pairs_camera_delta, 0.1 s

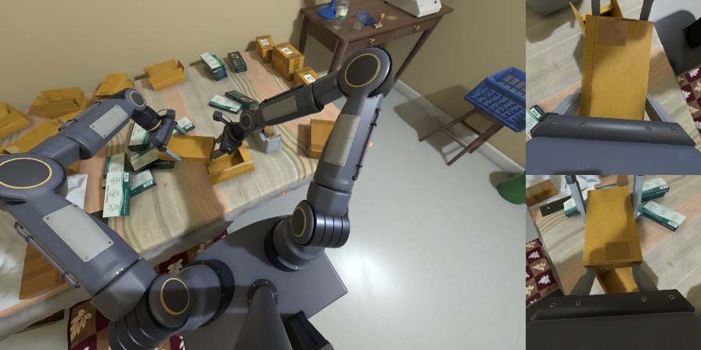R -187 -107 703, -70 30 64, 7 -87 48, 68. L -329 -114 710, 34 47 82, -7 88 -48, 106. Camera 767, 0 -48 -88

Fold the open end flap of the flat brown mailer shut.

R: position x=+3 y=+1 z=+1 rotation rx=+0.0 ry=-0.1 rz=+0.0 grip=+40 | L: position x=+1 y=+0 z=+0 rotation rx=+0.0 ry=+0.2 rz=+0.0 grip=-3
